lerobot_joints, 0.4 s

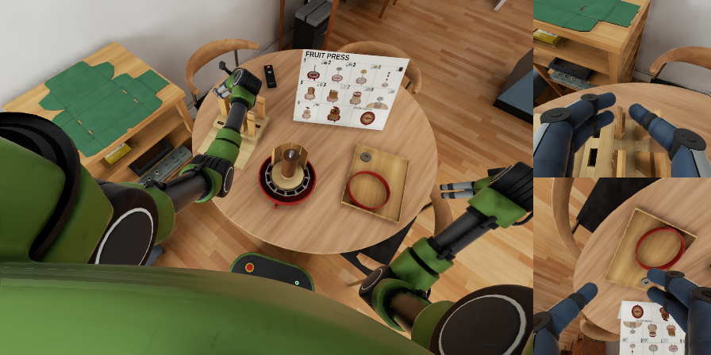R joints 30 7 125 -11 -90 -139, 491 -439 1000, 30 12 -95, -38 93 0, 55, tips 0 -36 145, 12 36 147, -12 35 147. L joints 3 30 66 141 47 -15, 735 410 920, 9 75 -65, 99 -12 0, 15, tips 0 16 146, 12 -15 146, -12 -16 147. Torso joints 635. Base. Camera 93 17 1619, 41 12 -91, 29 -96 0
{"right_j1.pos": 29.8, "right_j2.pos": 7.1, "right_j3.pos": 125.2, "right_j4.pos": -11.5, "right_j5.pos": -90.0, "right_j6.pos": -139.4, "right_grip.pos": 43, "right_thumb_x.pos": 0.0, "right_thumb_y.pos": -36.2, "right_thumb_z.pos": 145.1, "right_index_x.pos": 11.5, "right_index_y.pos": 35.8, "right_index_z.pos": 146.9, "right_middle_x.pos": -11.5, "right_middle_y.pos": 35.4, "right_middle_z.pos": 146.8, "left_j1.pos": 3.1, "left_j2.pos": 29.8, "left_j3.pos": 65.9, "left_j4.pos": 141.1, "left_j5.pos": 47.2, "left_j6.pos": -14.6, "left_grip.pos": 12, "left_thumb_x.pos": 0.0, "left_thumb_y.pos": 16.4, "left_thumb_z.pos": 145.6, "left_index_x.pos": 11.5, "left_index_y.pos": -15.5, "left_index_z.pos": 146.4, "left_middle_x.pos": -11.5, "left_middle_y.pos": -15.9, "left_middle_z.pos": 146.8, "t1.pos": 635.1, "forward.pos": 0.0, "left.pos": 0.0, "turn_left.pos": 0.0}

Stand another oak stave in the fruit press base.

{"right_j1.pos": 29.8, "right_j2.pos": 7.1, "right_j3.pos": 125.2, "right_j4.pos": -11.5, "right_j5.pos": -90.0, "right_j6.pos": -139.4, "right_grip.pos": 44, "right_thumb_x.pos": 0.0, "right_thumb_y.pos": -36.9, "right_thumb_z.pos": 145.1, "right_index_x.pos": 11.5, "right_index_y.pos": 35.7, "right_index_z.pos": 147.0, "right_middle_x.pos": -11.5, "right_middle_y.pos": 35.3, "right_middle_z.pos": 146.9, "left_j1.pos": 3.0, "left_j2.pos": 29.9, "left_j3.pos": 62.2, "left_j4.pos": 138.4, "left_j5.pos": 44.8, "left_j6.pos": -10.8, "left_grip.pos": 12, "left_thumb_x.pos": 0.0, "left_thumb_y.pos": 17.2, "left_thumb_z.pos": 145.6, "left_index_x.pos": 11.5, "left_index_y.pos": -15.0, "left_index_z.pos": 146.3, "left_middle_x.pos": -11.5, "left_middle_y.pos": -16.0, "left_middle_z.pos": 146.8, "t1.pos": 635.1, "forward.pos": -0.2, "left.pos": -0.1, "turn_left.pos": 0.0}
